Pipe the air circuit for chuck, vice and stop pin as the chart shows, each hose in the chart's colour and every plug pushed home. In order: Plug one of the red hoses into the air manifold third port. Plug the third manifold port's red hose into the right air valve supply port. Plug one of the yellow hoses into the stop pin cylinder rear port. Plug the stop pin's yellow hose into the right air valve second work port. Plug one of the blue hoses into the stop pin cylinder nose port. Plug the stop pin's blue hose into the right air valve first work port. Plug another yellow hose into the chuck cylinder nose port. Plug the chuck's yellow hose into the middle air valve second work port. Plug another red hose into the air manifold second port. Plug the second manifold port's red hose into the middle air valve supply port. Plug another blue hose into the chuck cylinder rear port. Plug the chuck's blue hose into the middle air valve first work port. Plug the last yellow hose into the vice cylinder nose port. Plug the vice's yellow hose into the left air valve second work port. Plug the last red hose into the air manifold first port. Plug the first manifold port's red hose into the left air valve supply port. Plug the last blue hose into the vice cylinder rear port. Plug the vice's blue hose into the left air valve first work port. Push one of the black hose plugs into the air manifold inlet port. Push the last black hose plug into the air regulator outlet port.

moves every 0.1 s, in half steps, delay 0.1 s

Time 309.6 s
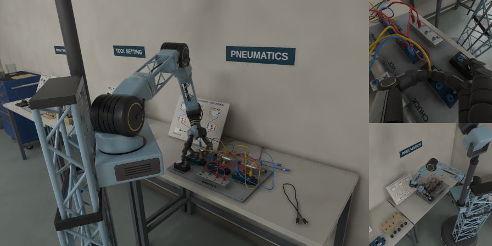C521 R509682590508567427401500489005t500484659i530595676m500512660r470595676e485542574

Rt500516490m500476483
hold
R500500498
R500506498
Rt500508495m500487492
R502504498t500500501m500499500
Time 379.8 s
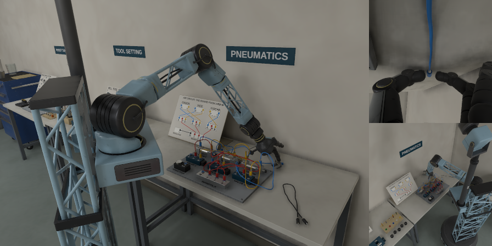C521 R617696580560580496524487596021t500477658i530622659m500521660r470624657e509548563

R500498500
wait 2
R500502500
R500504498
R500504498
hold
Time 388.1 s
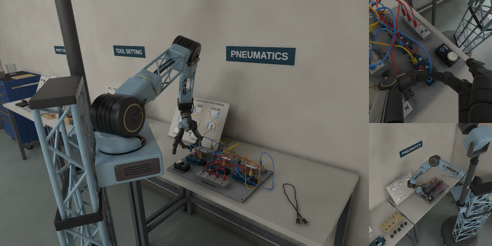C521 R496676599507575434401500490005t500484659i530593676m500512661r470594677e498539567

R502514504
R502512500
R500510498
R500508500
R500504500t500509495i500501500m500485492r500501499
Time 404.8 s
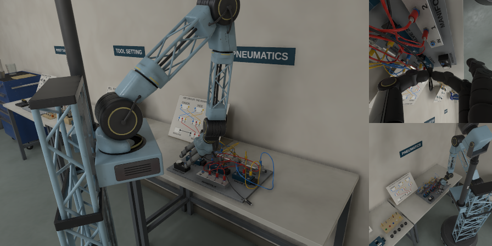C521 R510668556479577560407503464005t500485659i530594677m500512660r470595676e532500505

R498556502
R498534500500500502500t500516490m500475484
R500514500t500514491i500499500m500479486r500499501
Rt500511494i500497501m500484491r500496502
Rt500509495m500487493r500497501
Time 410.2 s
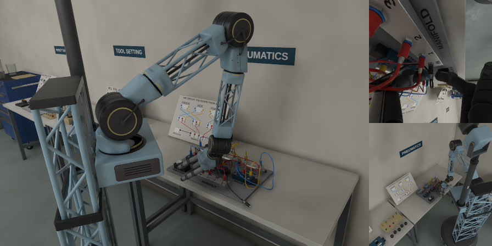C521 R513679551477576560406500465019t500478658i530622660m500520660r470624657e540510505

R540420490i500505496
R540432498i500505496
R522464500
R504492502
hold
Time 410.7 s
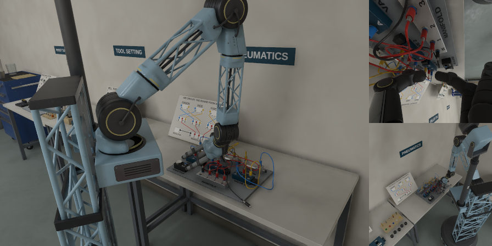C521 R520666550477577560407500464018t500478657i530624657m500520660r470624657e534498498

hold
R522476502504502496500t500499500m500501500
R542452502504502490500
R546434498496498480500
R536434492488492474500
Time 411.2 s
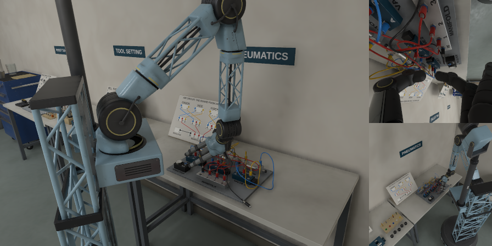C521 R526658550482578561407506465020t500477658i530625657m500521660r470624657e528490495

R530440476480490470500
R528450454476492470500
R528464434472494472500
R530478424468496476500
R532490420464496478500
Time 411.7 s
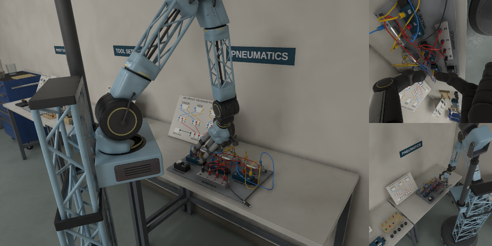C521 R534647537499591542413520455020t500477658i530625657m500521660r470624657e509473493

R534496418464498478500
R532502418464498480500
R532508420464498482500
R530516430464498484500
R526524438466498486500
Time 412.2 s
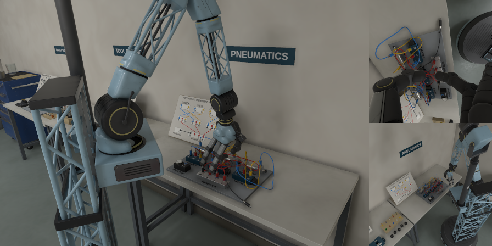C521 R543648517513598515417519447020t500477658i530625657m500521660r470624657e502469495

R520530448470496490500e494524574
R516536460472496492500e492534594
R514538472474496494500e492542600
R510544476474494494500e512544570
R508554480470490494500e528554564
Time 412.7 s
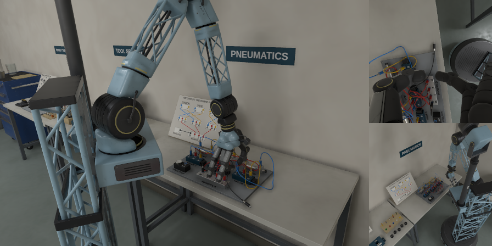C521 R547656507519598493421512440020t500477658i530625657m500521660r470624657e502477513

R504568484466488496500
R502576494462484494500
R500578498462484494500
R500576498466484494500
R500572498472488494500
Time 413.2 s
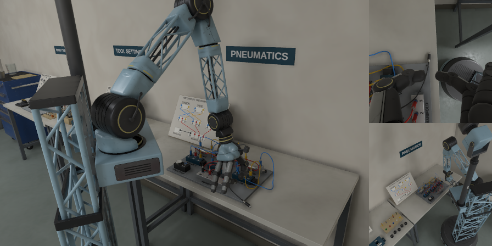C521 R548674504525591468429495430020t500477658i530625657m500521660r470624657e509497534

R500550498482492496500
hold
hold
R500500498
hold
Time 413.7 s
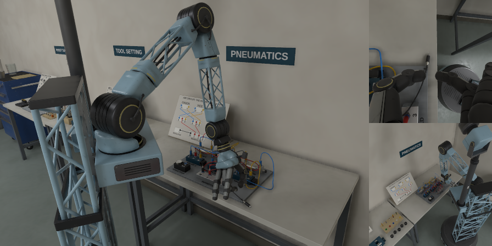C521 R548680504528588462431491428020t500477658i530625657m500521660r470624657e510505541

hold
R516516486508506506500
R532534472518512512500
R542546462524516516500
R540544466524514514500
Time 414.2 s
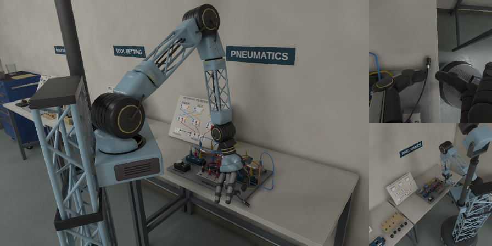C521 R553686500520593468427493432020t500477658i530625657m500521660r470624657e519509535

R524540480516510510500e566524444
R510536492e556522450
R502528500
R500518502
R500512502
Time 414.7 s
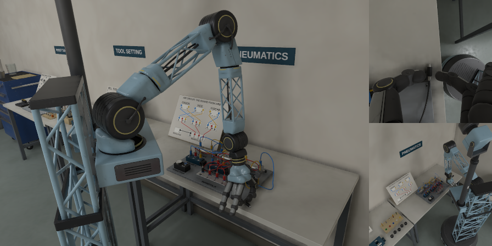C521 R556695497515595474424494435020t500477658i530625657m500521660r470624657e531514525

R500508500
hold
hold
hold
hold
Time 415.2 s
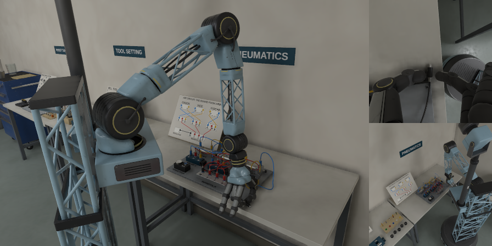C521 R556696497515596474424494435020t500477658i530625657m500521660r470624657e532515524

hold
R500502500
R502504498
R502504498
hold
hold
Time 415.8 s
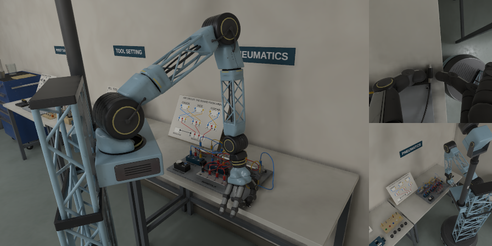C521 R556696497515596474424494435020t500477658i530625657m500521660r470624657e533515524

Rt500502500m500498500
Rt500505500m500495500
Rm500495500
Rt500504500m500495500
Rt500503500m500495500
Rt500503500m500495500
Rt500500501m500499500
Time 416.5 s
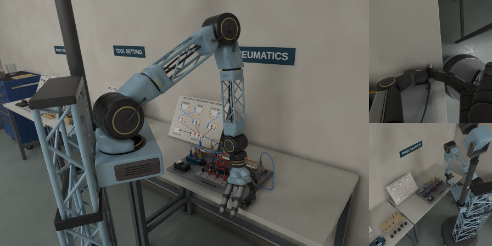C521 R556696497515596474424494435009t500482658i530625657m500514661r470624657e533515524

Rt500504497i500498502m500492495r500499501
Rt500509494i500495505m500483489r500497503
Rt500513491i500492506m500477484r500494505
Ri500492507m500479486r500492506
R500494500t500514492i500492506m500477486r500492506
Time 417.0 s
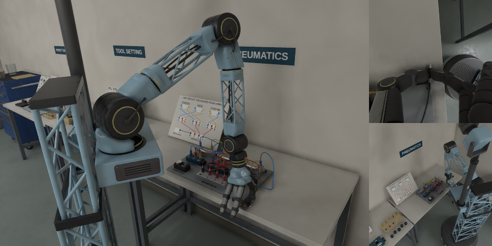C521 R556696497515596474424494435006t500483657i530618662m500512659r470621660e533515524

R500486500t500513492i500492506m500479487r500492506
R500478500t500510494i500492506m500484491r500492505
R500472500t500506496i500492505m500489494r500492505
R500464500i500492505r500492505e484466488
R500456500i500496502r500493504e494454460
